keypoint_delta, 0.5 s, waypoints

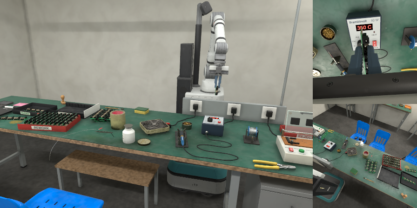R 372 299 1333, -5 99 -16, 95 0 -30, 8. Base. Camera 569, 0 30 95, 100 0 0

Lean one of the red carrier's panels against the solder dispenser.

R499500500508499498493499503 B524500500
